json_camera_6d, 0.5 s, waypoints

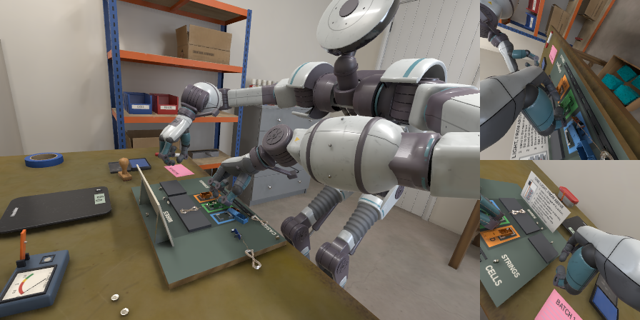R -228 14 815, -9 95 31, -54 21 -81, 3, tips 24 41 133, 27 75 136, 9 54 93. L -71 114 671, -58 81 -4, 54 35 -76, 5, tips 24 -39 134, 26 -76 136, 9 -53 89. Base. Camera 357, 9 -95 -31
{"right": {"position": [-0.228, 0.014, 0.815], "rotation": [0.838, 0.240, -0.490, -0.539, 0.214, -0.815], "gripper": 0.003, "thumb": [0.024, 0.041, 0.133], "index": [0.027, 0.075, 0.136], "middle": [0.009, 0.054, 0.093]}, "left": {"position": [-0.071, 0.114, 0.671], "rotation": [0.606, 0.465, 0.645, 0.542, 0.352, -0.763], "gripper": 0.005, "thumb": [0.024, -0.039, 0.134], "index": [0.026, -0.076, 0.136], "middle": [0.009, -0.053, 0.089]}, "base": [0.000, 0.000, 0.000]}

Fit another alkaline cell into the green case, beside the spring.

{"right": {"position": [-0.228, 0.014, 0.815], "rotation": [0.839, 0.242, -0.488, -0.537, 0.217, -0.816], "gripper": 0.003, "thumb": [0.024, 0.042, 0.133], "index": [0.027, 0.075, 0.135], "middle": [0.009, 0.055, 0.093]}, "left": {"position": [-0.070, 0.108, 0.669], "rotation": [0.645, 0.405, 0.648, 0.549, 0.345, -0.761], "gripper": 0.005, "thumb": [0.024, -0.039, 0.134], "index": [0.026, -0.076, 0.136], "middle": [0.009, -0.054, 0.092]}, "base": [0.001, 0.000, 0.000]}
